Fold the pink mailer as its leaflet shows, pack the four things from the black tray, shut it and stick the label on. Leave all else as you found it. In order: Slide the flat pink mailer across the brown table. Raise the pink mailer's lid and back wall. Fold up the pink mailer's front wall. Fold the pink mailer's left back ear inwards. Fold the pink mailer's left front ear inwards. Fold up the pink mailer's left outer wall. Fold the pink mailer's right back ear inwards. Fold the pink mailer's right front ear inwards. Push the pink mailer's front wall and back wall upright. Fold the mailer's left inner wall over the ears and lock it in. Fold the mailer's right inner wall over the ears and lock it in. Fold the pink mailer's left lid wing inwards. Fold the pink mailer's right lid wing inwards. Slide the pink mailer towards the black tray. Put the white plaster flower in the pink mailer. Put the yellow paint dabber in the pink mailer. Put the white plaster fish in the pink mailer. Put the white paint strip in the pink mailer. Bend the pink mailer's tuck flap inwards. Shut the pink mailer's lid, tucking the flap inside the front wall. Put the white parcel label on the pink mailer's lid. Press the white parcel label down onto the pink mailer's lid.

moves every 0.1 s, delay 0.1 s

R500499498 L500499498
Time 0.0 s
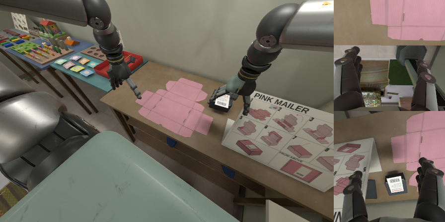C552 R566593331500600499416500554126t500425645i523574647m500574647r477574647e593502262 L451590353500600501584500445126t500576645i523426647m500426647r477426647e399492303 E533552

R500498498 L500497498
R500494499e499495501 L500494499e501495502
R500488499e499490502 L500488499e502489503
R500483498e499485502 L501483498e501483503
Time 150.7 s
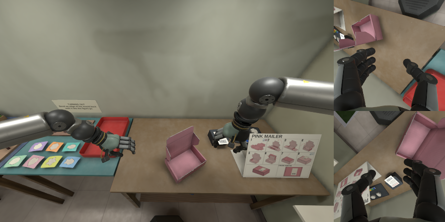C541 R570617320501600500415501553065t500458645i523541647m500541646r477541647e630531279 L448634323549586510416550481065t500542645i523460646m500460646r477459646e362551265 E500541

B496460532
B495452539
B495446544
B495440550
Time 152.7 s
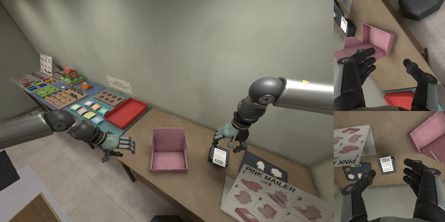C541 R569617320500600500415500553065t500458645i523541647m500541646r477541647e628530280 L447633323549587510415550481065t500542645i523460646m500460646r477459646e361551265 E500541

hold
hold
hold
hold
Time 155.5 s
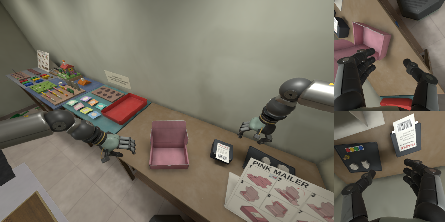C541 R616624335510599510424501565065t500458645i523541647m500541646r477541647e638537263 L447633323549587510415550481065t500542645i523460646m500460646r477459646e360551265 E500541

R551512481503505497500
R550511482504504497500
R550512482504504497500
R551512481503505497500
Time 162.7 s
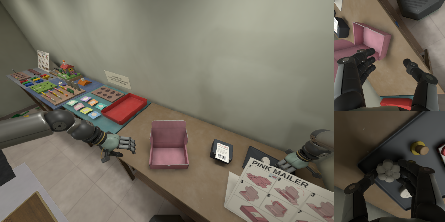C541 R677678319500600499406500467048t500466645i523527646m500532646r477523647e636565269 L447633323549587510415550481065t500542645i523460646m500460646r477459646e360551265 E500541

Rt500511498r500494499
hold
Rm500495499
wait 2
R499489499
R499478499
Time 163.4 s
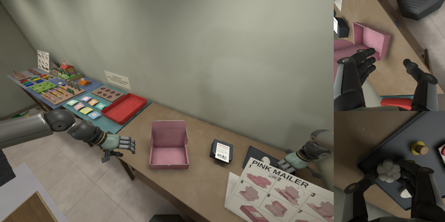C541 R677678319500600499406500467047t500467645i523527646m500531646r477523646e636565269 L447633323549587510415550481065t500542645i523460646m500460646r477459646e360551265 E500541

R498470499
R494466500
R482468505
R469474511
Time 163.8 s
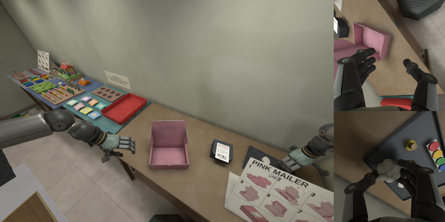C541 R676667319500600500406500467047t500467645i523527646m500531646r477523646e639559264 L447633323549587510415550481065t500542645i523460646m500460646r477459646e360551265 E500541

R455480517
R445485520500501500500
R442487521e497492508
R442488522
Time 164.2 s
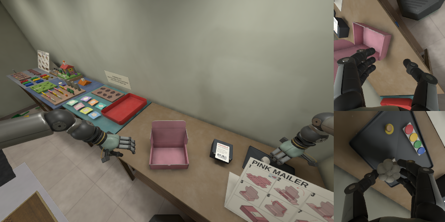C541 R658658326500600500405500467047t500467645i523527646m500531646r477523646e640555261 L447633323549587510415550481065t500542645i523460646m500460646r477459646e360551265 E500541

R441487522500501501500
R442489520
R441490518500501500500
R440491515e487496525
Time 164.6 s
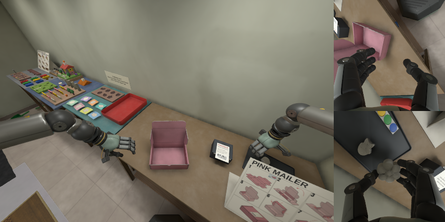C541 R633653336500600500405500469047t500467645i523527646m500531646r477523646e638553268 L447634323549587510415550481065t500542645i523460646m500460646r477459646e360551265 E500541

R438492512e487495526
R438493509500501500500e485495527
R437495508
R438496506500501501500
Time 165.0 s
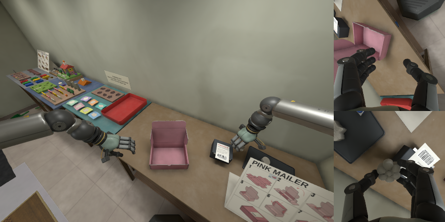C541 R606650342501600500405501470047t500467645i523527646m500531646r477523646e632551279 L447633323549587510415550481065t500542645i523460646m500460646r477459646e360551265 E500541

R438497499e477495528
R441499491500501500500e478492526
R443501482e480498522
R444503475e481502520
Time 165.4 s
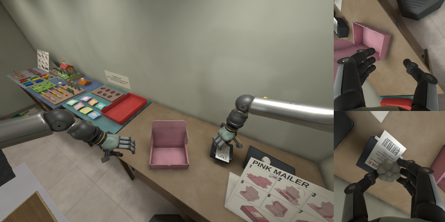C541 R579649341501600500404501471047t500467645i523527646m500531646r477523646e623549290 L447633323549587510415550481065t500542645i523460646m500460646r477459646e360551265 E500541

R444505472500501501500e478504521
R444504474
R443504475501501501500
R443503479502501502500
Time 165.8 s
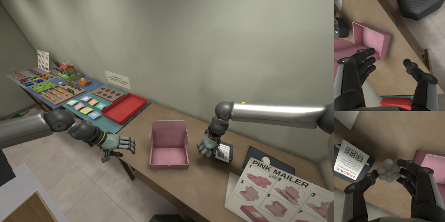C541 R554651330500600500404500472047t500467645i523527646m500531646r477523646e614550300 L447633323549587510415550481065t500542645i523460646m500460646r477459646e360551265 E500541

R442503488503500504500
R442502497505500506500e466507520
R441501504507500508500e467507517
R443501509508500508500e468509515
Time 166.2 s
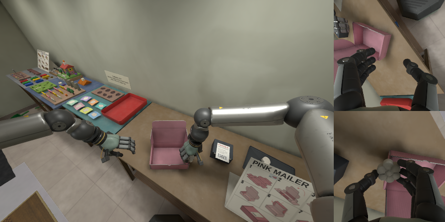C541 R528652325495600505404497473047t500467645i523527646m500531646r477523646e599553310 L447633323549587510415550481065t500542645i523460646m500460646r477459646e360551265 E500541

R453503519507500507500e473510511
R466506529505500506500e480514507 Le500501502
R483511539
R496517541
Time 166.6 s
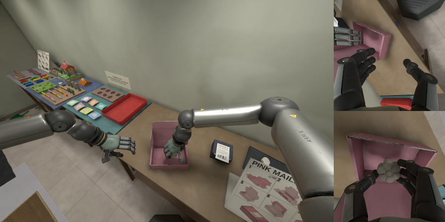C541 R506655334485598514405490472047t500467645i523527646m500531646r477523646e586559315 L447634323549587511415550481065t500542645i523460646m500460646r477459646e361551265 E500541

R500523531501500501500i500493498
R502531514
R502532504
R502529500
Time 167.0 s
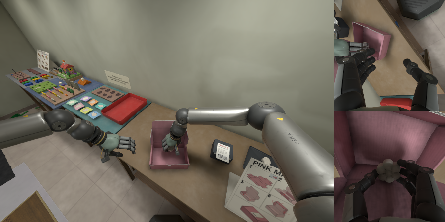C541 R505667347484598515405489472047t500467645i523526646m500531646r477523646e581567315 L447633323549587510415550481065t500542645i523460646m500460646r477459646e360551264 E500541

R501522499
R501515499
R502507499
hold
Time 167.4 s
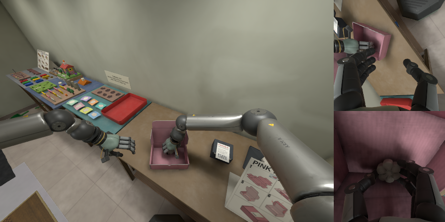C541 R504675347484598515405489472047t500467645i523526646m500531646r477523646e580571315 L447633323549587510415550481065t500542645i523460646m500460646r477459646e360551265 E500541

R501499499
hold
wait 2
R502499499
hold
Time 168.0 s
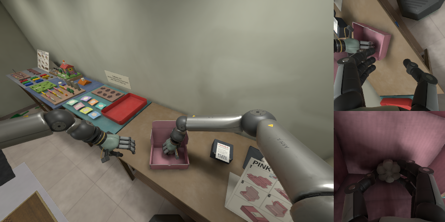C541 R505676347484597515405489472047t500467645i523526646m500531646r477523646e580572315 L447633323549587510415550481065t500542645i523460646m500460646r477459646e360551265 E500541

R502500499
hold
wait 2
Rt500505499i500497499m500497499r500497499
Rt500500501i500499500m500499500r500499500
